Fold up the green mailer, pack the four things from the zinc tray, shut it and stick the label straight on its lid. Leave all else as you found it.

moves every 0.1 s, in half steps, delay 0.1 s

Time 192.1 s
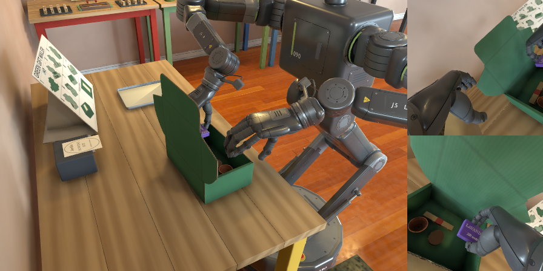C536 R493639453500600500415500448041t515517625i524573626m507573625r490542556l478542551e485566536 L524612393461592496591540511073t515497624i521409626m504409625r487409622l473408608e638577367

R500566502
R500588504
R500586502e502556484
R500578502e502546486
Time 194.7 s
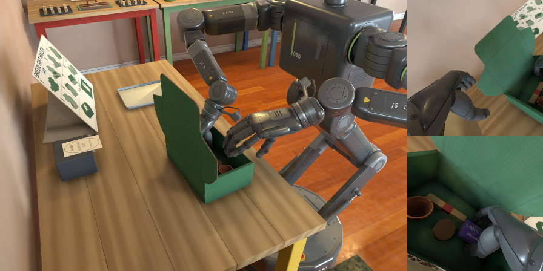C536 R493665453500600500415500447058t515510625i524583626m506583625r490540566l478539559e486583532 L524612393460592496591540511072t532489626i522401624m504404626r487407622l473408608e638577367

Lt522422455i504467480m500451479r496459483l489474483
Lt492437459m500468480r497469483l489473479
Lt482463475i502491492m500486489
Lt487486492i501493493m500495494r499491492l497492491
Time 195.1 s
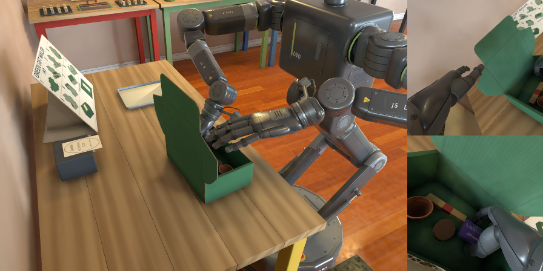C536 R493665453500600500415500447058t515510625i524583626m506583625r490540566l478539559e486583532 L524612393460592496591540511034t567405579i526363603m504350606r484364606l462382591e638577367

Lt492496499r499494494l499498497
R500500502t500498500i500502500m500502500 L495484522500498504500r499495495
R500502502 L485458555501494510500t497498499r499497497l500499499
R500504502 L472440579500490514500r500498498
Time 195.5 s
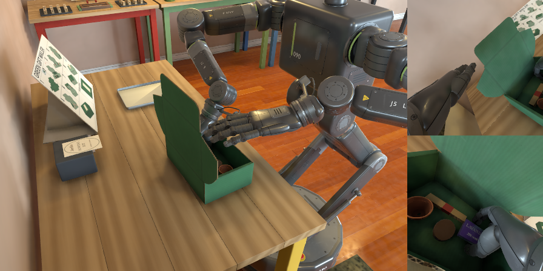C536 R493665452500600500415500447060t515509625i524584626m506584625r490540566l478539559e486583532 L523611395459591496590541512030t556397576i527357597m504347602r482357599l460378586e638577367

R500506504 L458438580502488516500t500499499
R500508504 L442450567502490516500l500500499
R500510504m500501500 L423464555502490516500t501500500l500499498e377506497
R502514502i500501499 L408476541500490514500t499500500l500500499
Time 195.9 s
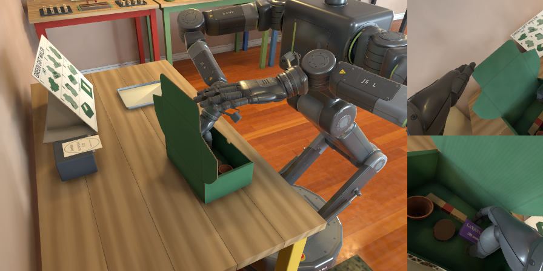C536 R493665452500600500415500447061t515508625i524585626m507585625r490540566l478539559e486584532 L514599410449586494584551519029t556396574i527357597m504347602r482355597l460377585e620579365

R502516504 L401486534500490514500
R502518504 L418504526501494512500t497499500l500501501
Rm500502501 L451526520499496508500t500500501
Rm500503501 L488540519499498508500t499500500
